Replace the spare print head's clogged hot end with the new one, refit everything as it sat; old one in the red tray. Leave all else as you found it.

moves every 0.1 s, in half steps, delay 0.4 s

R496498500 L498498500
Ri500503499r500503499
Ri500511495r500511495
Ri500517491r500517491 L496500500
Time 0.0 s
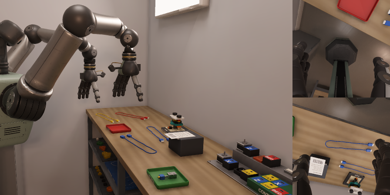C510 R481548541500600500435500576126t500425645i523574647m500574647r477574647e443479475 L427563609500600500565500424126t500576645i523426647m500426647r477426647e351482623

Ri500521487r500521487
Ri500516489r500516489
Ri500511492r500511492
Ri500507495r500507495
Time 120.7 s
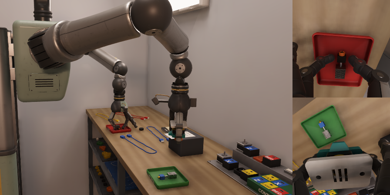C510 R527574485500600501510499600072t500452645i523579645m500542647r477578645e498479421 L464604618500600500407500463028t500524645i523408637m500478646r477404635e412495657

L498420498
L500414498r500498498
L498420496500504500500r500496497e488460497
L501428490500516500500e501462492
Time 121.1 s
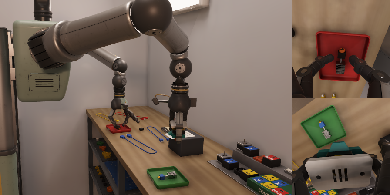C510 R527574485500600501510499600072t500452645i523579645m500542647r477578645e498479421 L464596618500600500407500463029t500524645i523398630m500478646r477399631e410492657

L503448482500530502500r500498498e515458487
L510470473500546502500e529460484
L512488465500560500500e535472482
L515498453500578500500
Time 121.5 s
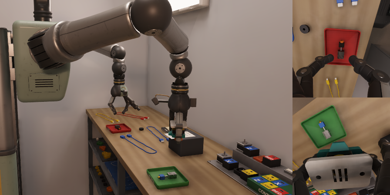C510 R526574485500600501510499600072t500452645i523579645m500542647r477578645e498479421 L464579617501600500405501467029t500524645i523398629m500477646r477398630e406485657

L516498445500594500500
L518498439500602500500
L520498437500604500500e562480466
L520498437500606500500e561478464
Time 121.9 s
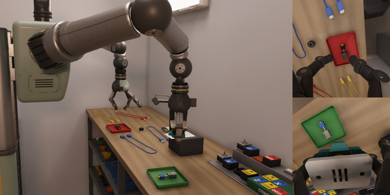C510 R527574485500600501510499600072t500452645i523579645m500542647r477578645e498480421 L467575610500600500401500511029t500524645i523398629m500477646r477397629e413478654

L520498437500608498500e557480462
L520500439498606500500e555484460
L520498441498604500500e553486458
R498498500 L520498439500606500500e553496460
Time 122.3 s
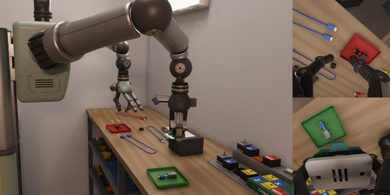C510 R527573485500600501510499600072t500452645i523579645m500542647r477578645e498479421 L471575596500600500437499577029t500524645i523398629m500477646r477397629e426474647

L518498437500608500500e553498458
L518500439500606500500e549494453
L520498439498606498500e544486449
L520498439498608498500
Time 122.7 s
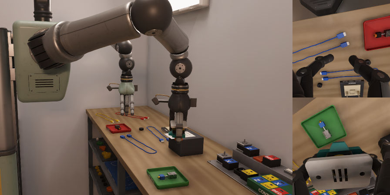C510 R527574485500600501510499600072t500452645i523579645m500542647r477578645e498479421 L476575583500600500511500599029t500524645i523398629m500477646r477397629e438471638

L520498439500608500500
L518500439500606500500
L518498439500606500500e536486438
L520498441500606500500e530480438
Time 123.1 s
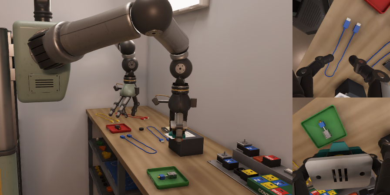C510 R527574485500600501510499600072t500452645i523579645m500542647r477578645e498479420 L481575570500600500579500562029t500524645i523398629m500477646r477397629e447469627

L518498441498604500500e526482438
L518498441498604498500e524486436
L518498443498602498500e520486437
L515498451500590500500
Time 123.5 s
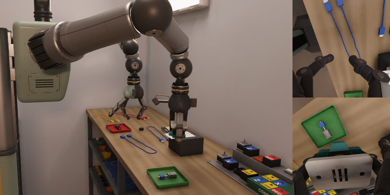C510 R527574485500600501510499600072t500452645i523579645m500542647r477578645e498479420 L486575556499600501599501486029t500524645i523398629m500477646r477397629e455466613

L513498459500574500500
L508498472498550498500
L503498484498530500500
L498498496500514500500
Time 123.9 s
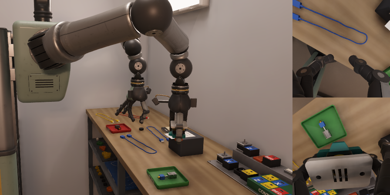C510 R527574484500600501510499600072t500452645i523579645m500542647r477578645e498480420 L490575544500600500564501423029t500524645i523398629m500477646r477397629e460462600

hold
hold
hold
hold
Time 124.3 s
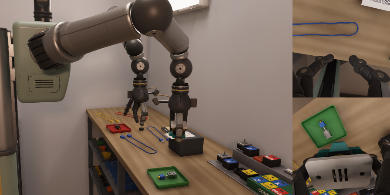C510 R527574485500600501510499600072t500452645i523579645m500542647r477578645e498479421 L491575540500600500542500409029t500524645i523398629m500477646r477397629e461461595

hold
hold
L496500504
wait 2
L498498500
B500498499
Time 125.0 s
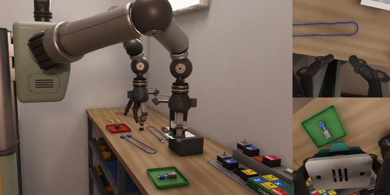C510 R527574484500600501510499600072t500452645i523579645m500542647r477578645e498479421 L491575540500600500542500409029t500524645i523398629m500477646r477397629e461461595

B501491496
B501480491
B502468485
B502457480
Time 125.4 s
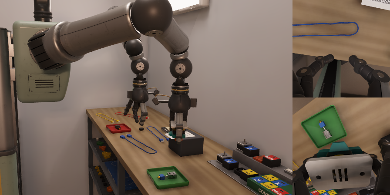C510 R527574484500600501510499600072t500452645i523579645m500542647r477578645e498479420 L491575540500600500542500409029t500524645i523398629m500477646r477397629e461461595

B503449477
B503444475
B503442474
B502443474
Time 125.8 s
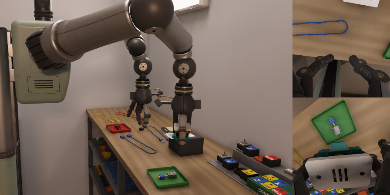C510 R530573468500600500514500599072t500452645i523579645m500542647r477578645e499480404 L497575524500600500538500407029t500524645i523398629m500477646r477397629e469461580

B502448476
B502456479
B502465483
B501477489
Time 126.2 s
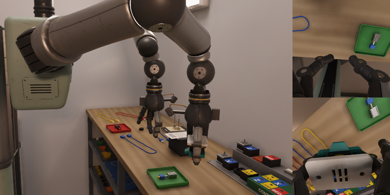C510 R535574433500600501522499598072t500452645i523579645m500542647r477578645e499480373 L507575492500600500531500405029t500524645i523398629m500477646r477397629e483461551

B501488495
hold
hold
hold
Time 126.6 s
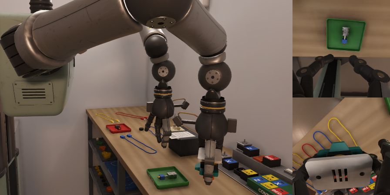C510 R537574410500600501527499596072t500452645i523579645m500542647r477578645e498479353 L511575471500600501526501403029t500524645i523398629m500477646r477397629e490461532

hold
hold
hold
hold
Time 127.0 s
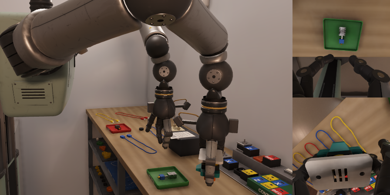C510 R537573411500600501527499596072t500452645i523579645m500542647r477578645e498479352 L511575471500600500526500403029t500524645i523398629m500477646r477397629e491461531

hold
hold
L498508502
L498520500
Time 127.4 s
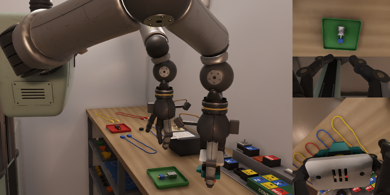C510 R537574409500600501527499596072t500452645i523579645m500542647r477578645e498480352 L511575470500600500525500403029t500524645i523398629m500477646r477397629e491461530

L498538502500498500500
L498550504
L498554504
L498554504
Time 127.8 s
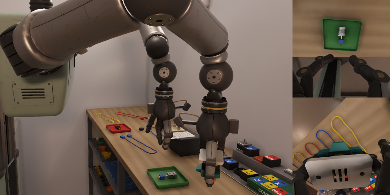C510 R537574410500600501527499596072t500452645i523579645m500542647r477578645e498479352 L511577470500600500525500403029t500524645i523398629m500477646r477397629e492463530

L498542504500498500500
L498526504
L498512502
hold
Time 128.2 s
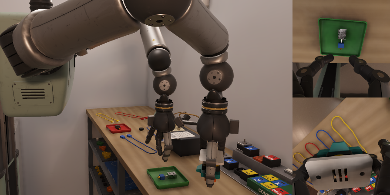C510 R537574410500600501527499596072t500452645i523579645m500542647r477578645e498479352 L512589471500600500526500404029t500524645i523398629m500477646r477397629e495471528

hold
hold
L498512502
L498526502
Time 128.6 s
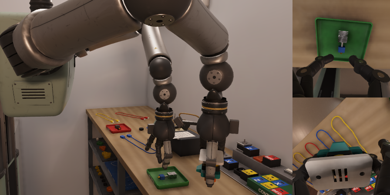C510 R537574410500600501527499596072t500452645i523579645m500542647r477578645e498479352 L512593471499600500527500404029t500524645i523398629m500477646r477397629e496473528

L498534500
L498536500t500499500m500501500
L498534502t500495500m500504500
L498528502t500492500m500508500
L498514502t500495500m500504500
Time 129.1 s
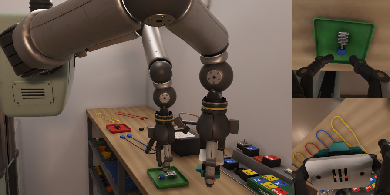C510 R537574410500600501527499596072t500452645i523579645m500542647r477578645e498479352 L512597471499600500527500404029t500524645i523398629m500477646r477397629e497477527

L496504502t500495500m500504500
Lt500498500
Lt500497499i500501501m500505499r500502501
Lt500493497i500506505m500511496r500506505
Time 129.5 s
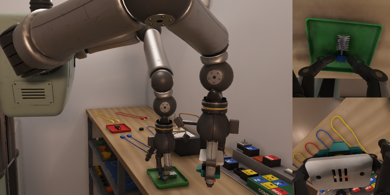C510 R537574410500600501527499596072t500452645i523579645m500542647r477578645e498479352 L512604471499600500527500404018t500519645i523398629m500483646r477397629e499481526

Lt500490496m500515494r500506505
Li500506505r500506505
Lt500490497i500506505r500506505
L498496502i500507505m500514495r500507505
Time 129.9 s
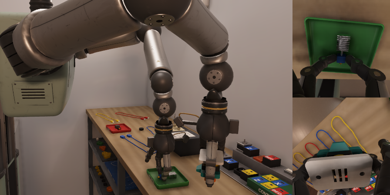C510 R537574410500600501527499596072t500452645i523579645m500542647r477578645e498479352 L512604471499600500527500404014t500517644i523399631m500485646r477400631e499481526

L498484502t500491497i500507505r500507504
L498468500i500507504m500515494r500507504e494474500
L498444500i500507504r500507504
L498424500i500506503r500507504
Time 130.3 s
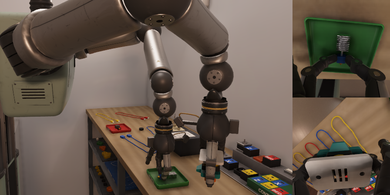C510 R537574410500600501527499596072t500452645i523579645m500542647r477578645e498479352 L512603471499600500527500404013t500516644i523407637m500485646r477407637e499481526

L498416504i500506503r500507504
L498416506i500506503r500507503
L499426520
L502442536i500504502
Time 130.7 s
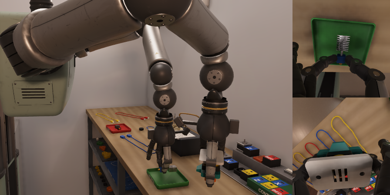C510 R537574410500600501527499596072t500452645i523579645m500542647r477578645e498479352 L512593471500600500527500404013t500516644i523415642m500485646r477416642e496473527

L506464557
L507482571
L510492589e478488563
L513496607e471490574
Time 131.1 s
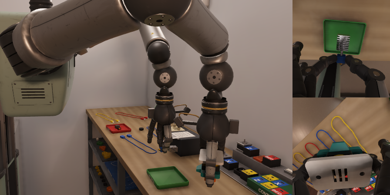C510 R537574410500600501527499596072t500452645i523579645m500542647r477578645e498479352 L512577474500600500527500404013t500516644i523421645m500485646r477422645e491463534

L514498619e468502588
L514500621e467524600
L515498625e463538606
L515500625e459544597
